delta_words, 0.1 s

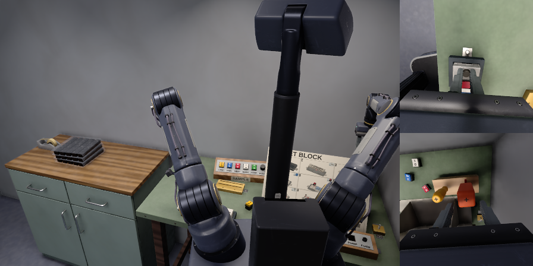R 712 620 1083, -1 100 -1, 94 0 -34, 56. L -71 823 1007, -1 100 1, 34 0 94, 14. Base. Camera 877, -1 43 90, 100 3 0

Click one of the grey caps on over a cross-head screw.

R away 1 tipaway 0 L down 13 tipaway 0 close 7 B500500500
